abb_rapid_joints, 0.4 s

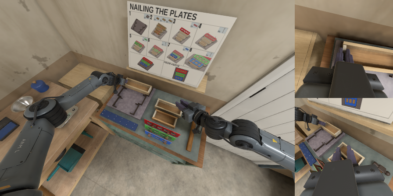R joints 79 65 -93 130 -21 -33 95, 523 -132 237, 72 48 -50, 55 -83 0, 22. L joints 73 34 -88 54 -33 -7 88, 773 274 81, 64 -19 -74, -28 -96 1, 11. Torso joints 389. Base. Head 8 58. Camera 228 10 728, 53 7 -85, 14 -99 0
T_ROB_R: MoveAbsJ [79.2,65.1,-93.1,130.2,-21.1,-32.6,94.9], vmax, fine, tool0;
T_ROB_R: g_MoveTo 21.5;
T_ROB_L: MoveAbsJ [73.4,33.7,-88.4,54.2,-33.4,-6.6,88.3], vmax, fine, tool0;
T_ROB_L: g_MoveTo 10.7;
Set_torso [389.2];
Set_base [0.0,0.0,0.0];
Set_head [8.0,57.9];

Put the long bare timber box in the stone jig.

T_ROB_L: MoveAbsJ [73.2,33.7,-88.4,54.2,-33.2,-6.7,88.2], vmax, fine, tool0;
T_ROB_L: g_MoveTo 29.7;
Set_base [0.1,0.0,0.0];
